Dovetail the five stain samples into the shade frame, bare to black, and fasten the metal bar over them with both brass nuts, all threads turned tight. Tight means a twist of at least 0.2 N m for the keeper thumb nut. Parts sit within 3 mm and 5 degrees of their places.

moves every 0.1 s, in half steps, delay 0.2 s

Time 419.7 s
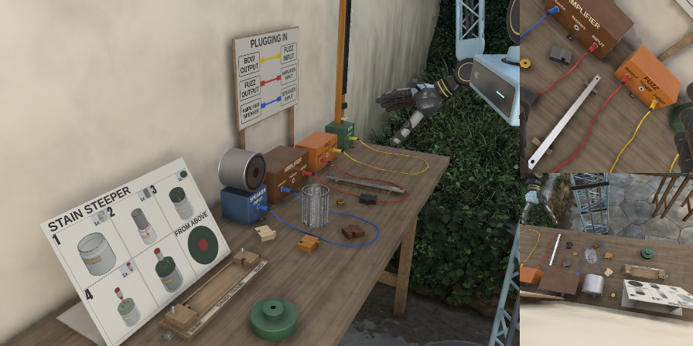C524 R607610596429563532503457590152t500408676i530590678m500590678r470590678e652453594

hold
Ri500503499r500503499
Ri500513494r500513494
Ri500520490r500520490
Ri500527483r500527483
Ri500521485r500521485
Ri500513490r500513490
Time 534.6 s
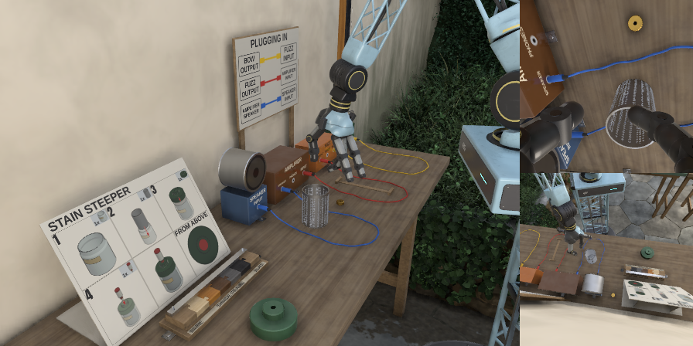C524 R547631560481598508565518426045t500464676i530625657m500533678r470625657e618462549

R552600535491510479500e473578580
R539590522493508485500e464568556
R527576514e460552533
R514556507500502497500e463536515
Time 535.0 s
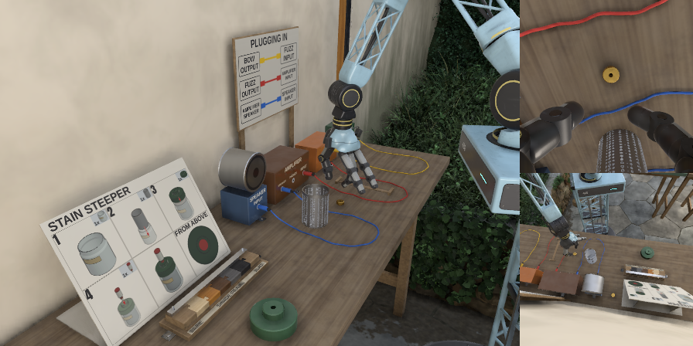C524 R560651568498600500561501421045t500464676i530625657m500533678r470625657e616477569

R507538502e468524506
R503518500e480510498
Re492502496
hold
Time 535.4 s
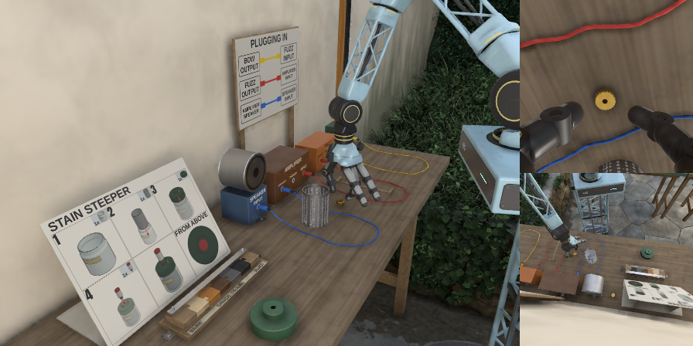C524 R563662569500600499560499420045t500464676i530625657m500533678r470625657e609487575

hold
R499502498
R500506500
R500508500
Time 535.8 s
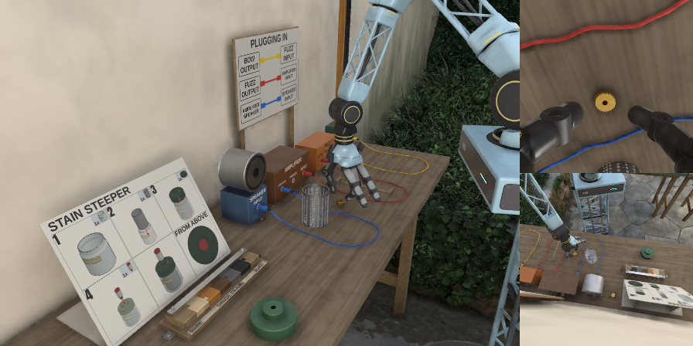C524 R563662570500600500560500420045t500464676i530625657m500533678r470625657e608487575

R500510500
R500510500
R500510500
R501510502
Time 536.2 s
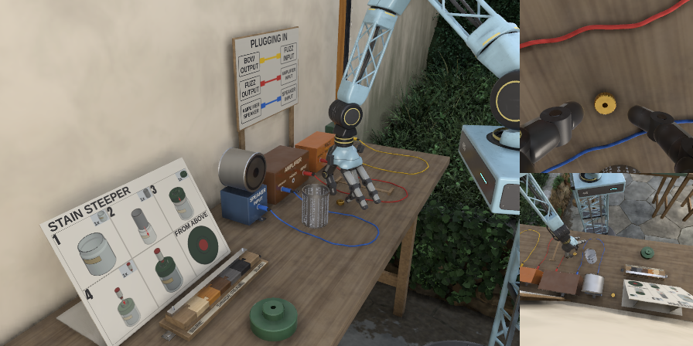C524 R563664570500600500560500420045t500464676i530625657m500533678r470625657e607488575

R501510502
R498510501
R498510501
R500510500499500498500
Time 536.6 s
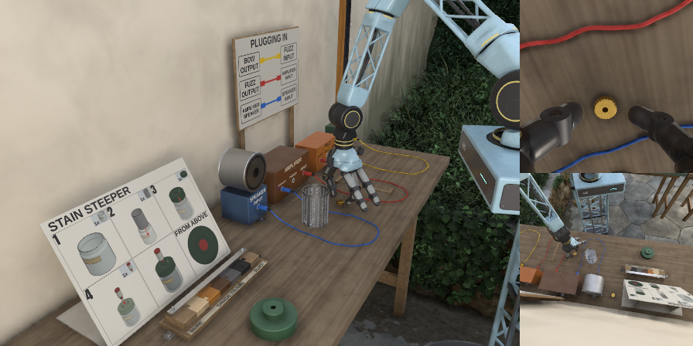C524 R563667570500600500560500420045t500464676i530625657m500533678r470625657e605489575

R500510500
R500508500
R500506497
hold
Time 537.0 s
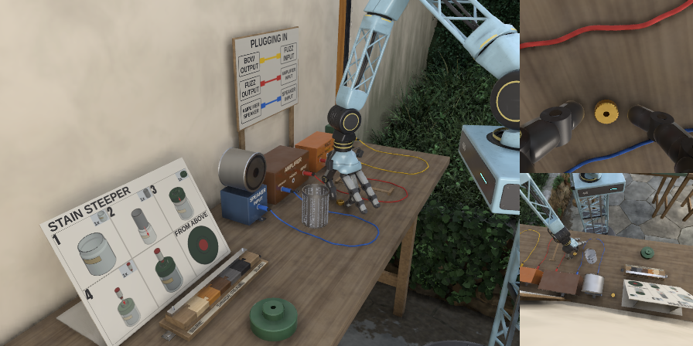C524 R563669570501600499560499420045t500464676i530625657m500533678r470625657e604491577

hold
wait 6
Rt500503500m500496500
Rt500504500m500495500
Rt500504500m500495500
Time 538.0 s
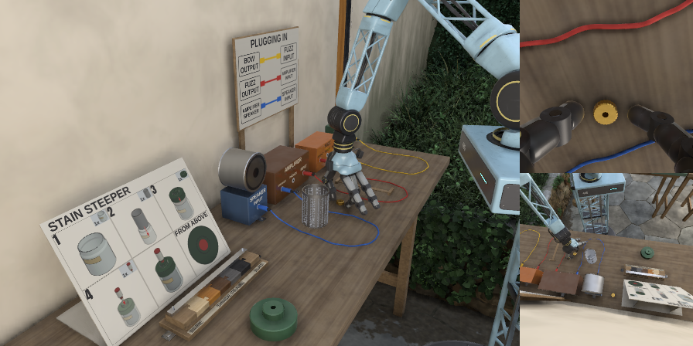C524 R563669570501600499560499420045t500464676i530625657m500533678r470625657e603492576

R500500500t500504500m500495500
Rt500504500m500495500
Rt500504500m500495500
Rt500504500m500495500
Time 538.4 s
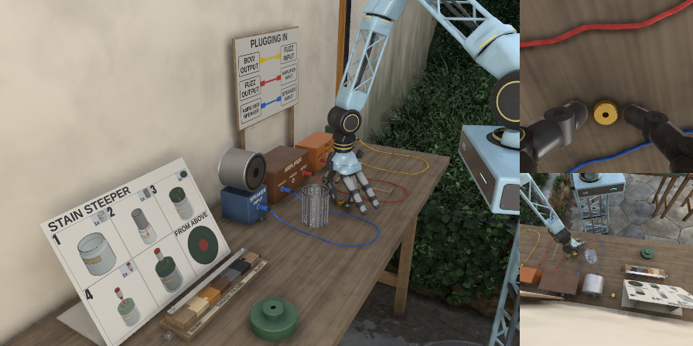C524 R563669570501600499560499420035t500469676i530625657m500527678r470625657e603492576

Rt500504500m500495500
Rt500504500m500495500
Rt500504501m500494500
Rt500499500m500499499
